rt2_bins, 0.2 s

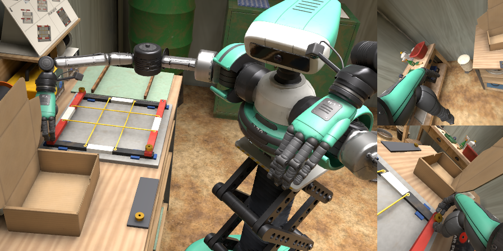R 601 -457 921, 0 0 -100, 50 86 0, 25, tips 15 27 125, 23 68 125, 6 67 125, -10 41 66, -21 39 60. L 413 323 1268, 0 0 -100, -100 0 0, 96, tips 15 12 123, 21 -106 124, 4 -106 125, -13 -107 122, -28 -104 102. Base. Camera 933 633 1701, -53 -64 -55, -80 59 9

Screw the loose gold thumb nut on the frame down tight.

0 128 128 128 128 128 120 210 128 129 128 128 126 128 128 126 128 128 128 128 128 128 128 128 128 128 128 128 128 0 128 128 128 128 128 128 128 128 128 128 128 128 128 128 128 128 128 128
